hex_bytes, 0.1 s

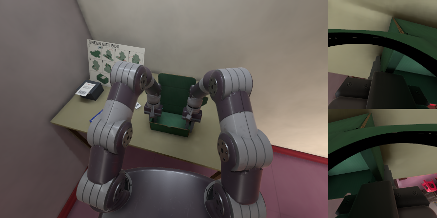R 137 666 363, -8 93 -37, 97 -1 -24, 13. L -64 689 425, -6 97 -24, 98 1 -21, 15. Base. Head 6 53. Camera 711, 0 80 60, 100 0 0

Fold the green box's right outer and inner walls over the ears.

80980F82A7CF805811E4D800800800800800800DEC800800800800800
